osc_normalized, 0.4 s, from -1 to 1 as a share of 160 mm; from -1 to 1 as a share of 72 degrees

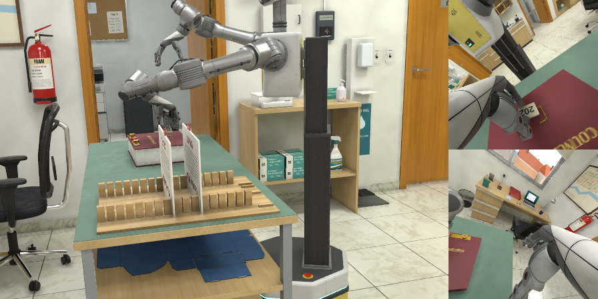R 557 76 1230, 0 0 -100, 100 0 0, 104, tips 9 -10 133, 25 112 135, 7 113 135, -11 113 131. L 510 311 968, -1 0 -100, 88 47 -1, 11, tips 17 -33 123, 18 -71 124, 7 -48 70, -11 -45 62. Base. Camera -141 2233 1333, 20 -95 -23, -98 -20 -3

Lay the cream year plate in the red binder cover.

[0.000, 0.000, 0.000, 0.000, 0.000, 0.000, -1.00, 0.000, 0.000, 0.000, 0.000, 0.000, 0.000, 0.000, 0.000, 0.000, 0.000, 0.000, 0.000, 0.011, 0.003, -0.053, 0.017, -0.036, 0.014, 1.00, 0.000, 0.000, 0.000, 0.000, 0.000, 0.000, 0.000, 0.000, 0.000, 0.000, 0.000, 0.000, 0.000, 0.000, 0.000]
